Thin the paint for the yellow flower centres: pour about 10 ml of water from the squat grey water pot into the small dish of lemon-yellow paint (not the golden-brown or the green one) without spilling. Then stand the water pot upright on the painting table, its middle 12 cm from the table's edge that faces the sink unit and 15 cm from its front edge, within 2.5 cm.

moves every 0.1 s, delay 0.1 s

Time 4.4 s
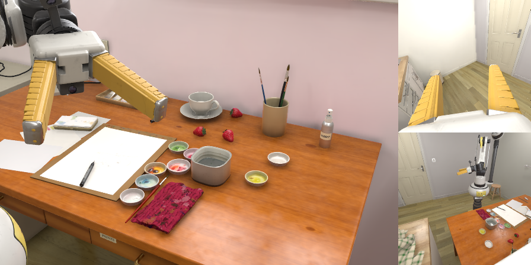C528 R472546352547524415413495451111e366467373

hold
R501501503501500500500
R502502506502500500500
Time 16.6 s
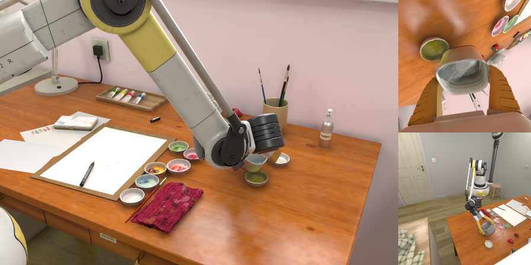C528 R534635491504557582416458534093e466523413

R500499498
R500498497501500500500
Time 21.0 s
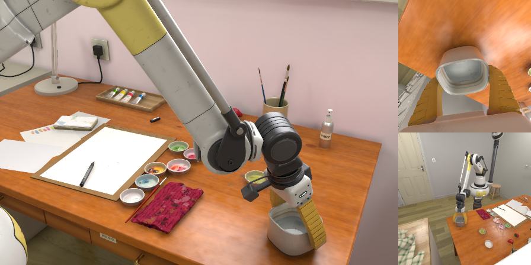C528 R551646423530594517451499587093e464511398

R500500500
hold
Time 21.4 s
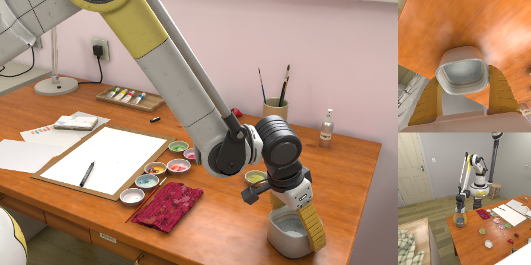C528 R552647423530594517451500587093e465512398

hold
hold
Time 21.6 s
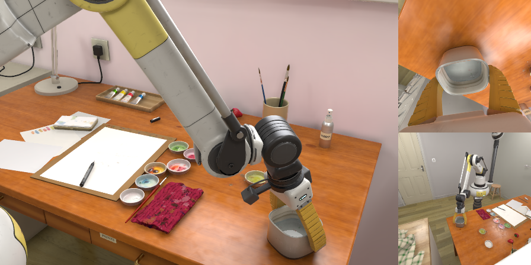C528 R552647423530594517451500587093e465512398

hold
hold
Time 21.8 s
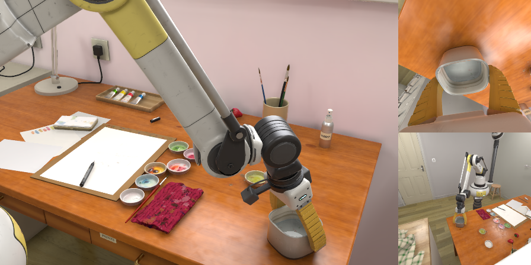C528 R552647423530594517451500587093e465512398

hold
hold
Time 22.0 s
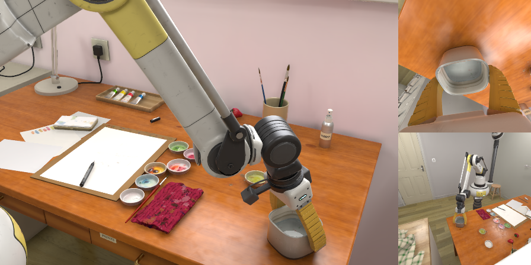C528 R552647423530594517451500587093e465512398

hold
hold
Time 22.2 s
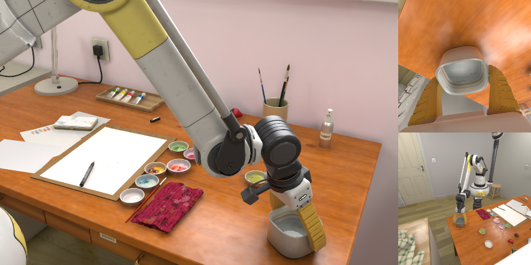C528 R552647423530594517451500587098e465512398

hold
hold
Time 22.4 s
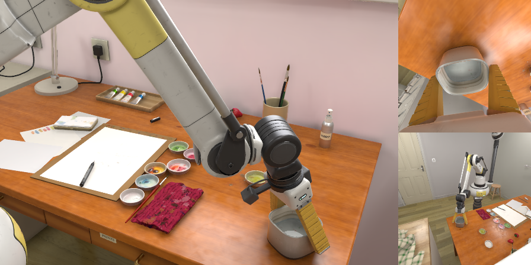C528 R552647423530594517451500587111e465512398

hold
hold
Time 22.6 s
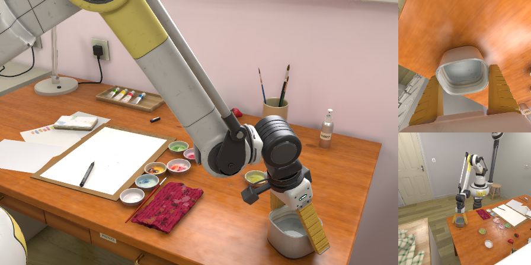C528 R552647423530594517451500587111e465512398

hold
R500500501
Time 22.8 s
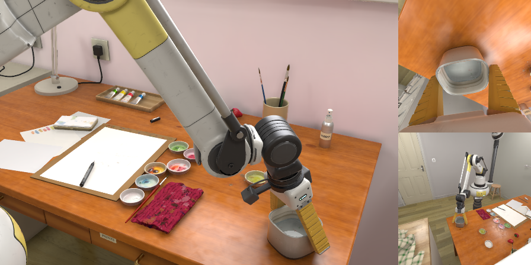C528 R552647423530594517451500587111e465512398

hold
hold
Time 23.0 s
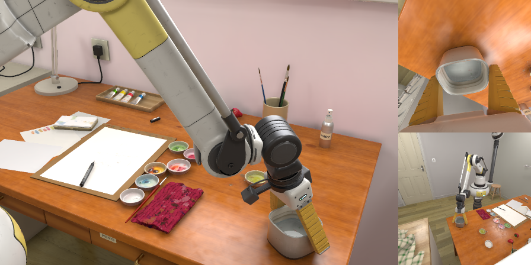C528 R552647423530594517451500587111e465512398

hold
R499499500
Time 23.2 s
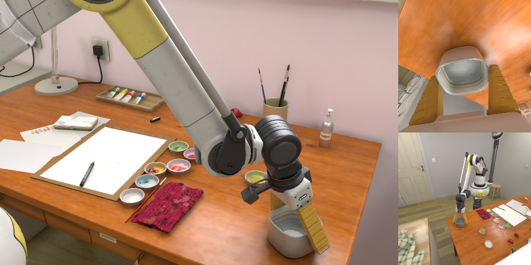C528 R552647423530594517451500587111e465512398

R499496499
R496488498
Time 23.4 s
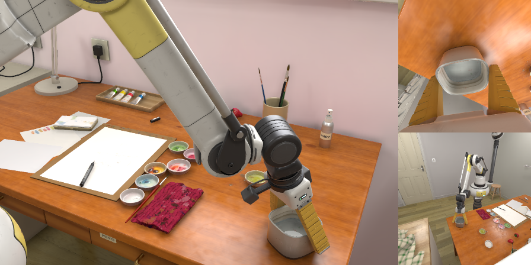C528 R552647423530594517451500587111e465512398

R494481496
R491473495
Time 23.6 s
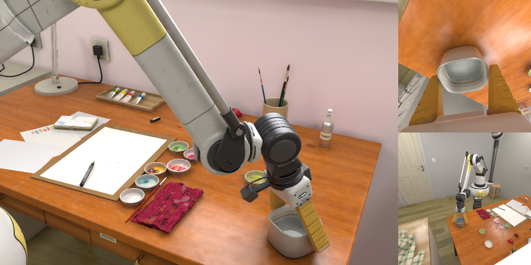C528 R551645423530594517451500587111e464510398

R490469494
R489466494
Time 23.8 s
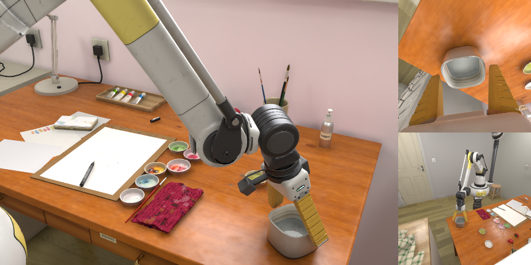C528 R549640422530594517451500587111e461505397

R489466494
R490468495
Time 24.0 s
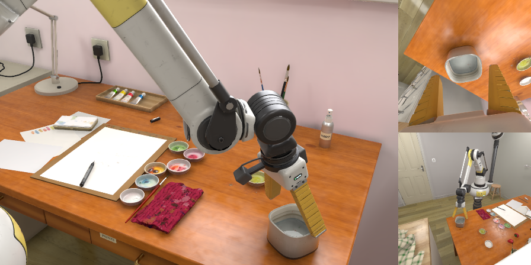C528 R547632421530594517451500587111e456499396

R491473495
R495482497
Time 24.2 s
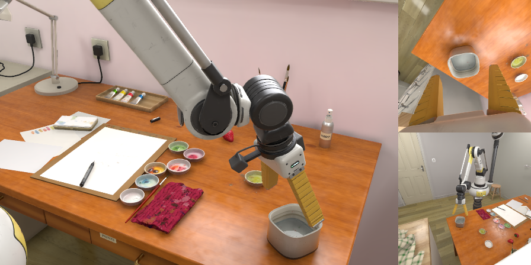C528 R544625419530594517451500587111e452494394

R497490498
hold
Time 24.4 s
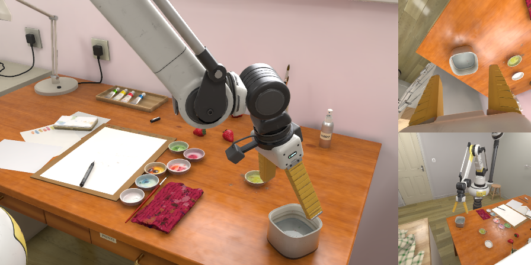C528 R543621419530594517451500587111e449491393

hold
hold
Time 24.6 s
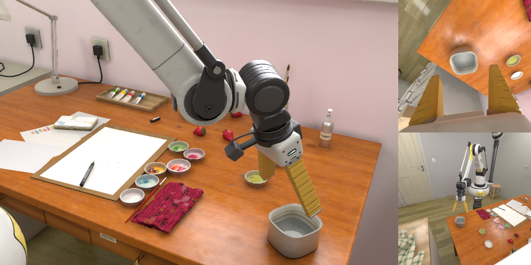C528 R543620418530594517451500587111e448490393

hold
hold
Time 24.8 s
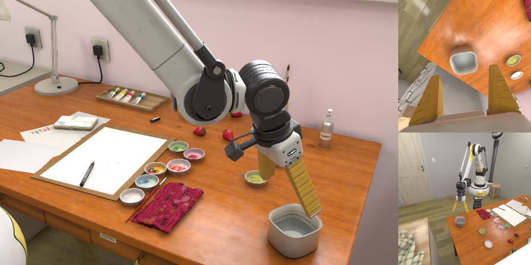C528 R543620418530594517451500587111e448490393

hold
hold
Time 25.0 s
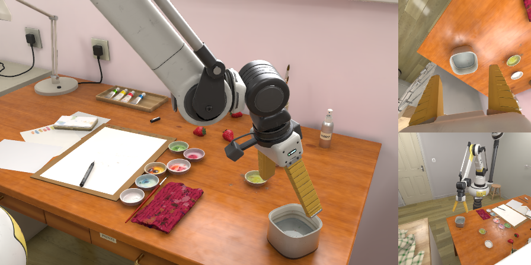C528 R543620418530594517451500587111e448490393

hold
hold
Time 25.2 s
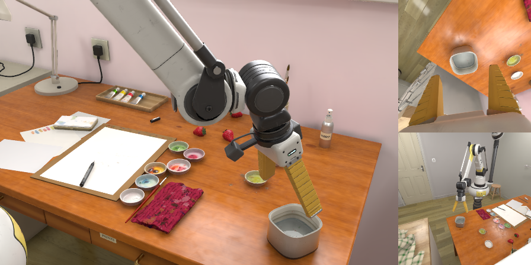C528 R543620418530594517451500587111e448490393

hold
hold
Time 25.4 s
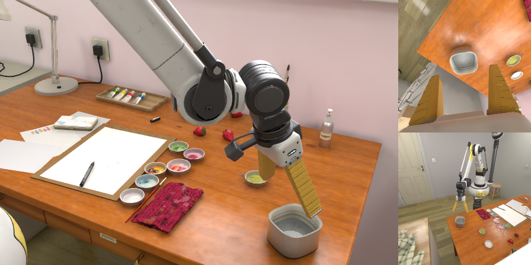C528 R543620418530594517451500587111e448490393

hold
hold
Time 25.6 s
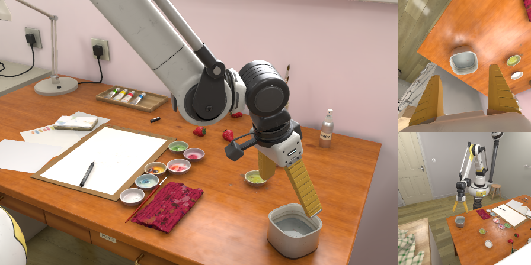C528 R543620418530594517451500587111e448490393

hold
hold
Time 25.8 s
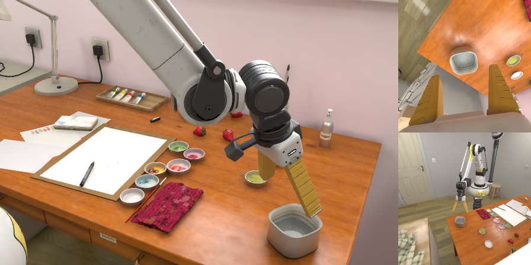C528 R543620418530594517451500587111e448490393

done
